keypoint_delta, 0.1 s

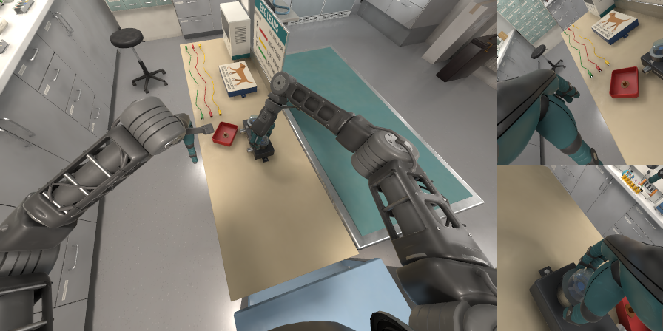R 56 560 406, -1 100 0, -68 -1 -73, 55, tips 15 11 125, 23 81 125, 6 81 125, -10 40 66. L -171 410 290, 0 100 0, 29 0 -96, 96, tips 15 12 123, 21 -106 124, 4 -106 125, -13 -107 122. Camera 623, 0 89 46, 100 0 0

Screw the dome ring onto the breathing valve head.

R499500500494499485511501515t501520497i499490499m500491498r500500498 L500500500
